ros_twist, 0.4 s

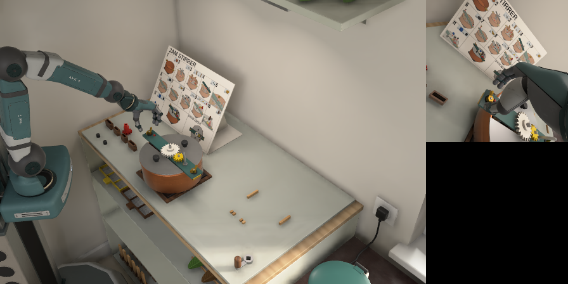R 437 239 165, 2 -2 -100, 84 54 1, 49, tips 15 15 124, 24 78 126, 6 79 126. Base. Camera 601 -1220 1270, 4 77 -64, 100 -8 -4

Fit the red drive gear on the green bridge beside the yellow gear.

twist: {linear: {x: -0.119, y: 0.180, z: -0.090}, angular: {x: 0.00, y: 0.03, z: 0.44}}
gripper: {position: 0.050}
thumb: {thumb_x: 0.000, thumb_y: 0.000, thumb_z: 0.000}
index: {index_x: 0.000, index_y: 0.000, index_z: 0.000}
middle: {middle_x: 0.000, middle_y: 0.000, middle_z: 0.000}
cmd_vel: {linear: {x: 0.000, y: 0.000}, angular: {z: 0.000}}
